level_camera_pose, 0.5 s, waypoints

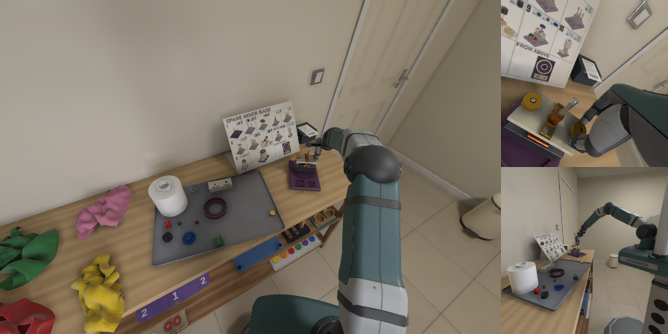R 329 651 718, -1 100 2, 23 -2 97, 11, tips 17 28 125, 15 64 126, 7 45 69. Base. Camera 780, 0 71 70, 100 0 0
R582663429499600502523498597011t500500500i500500500m500500500 B500500500

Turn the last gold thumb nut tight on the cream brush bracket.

R582663429499600502523498597008t484503500i516498500m500500499
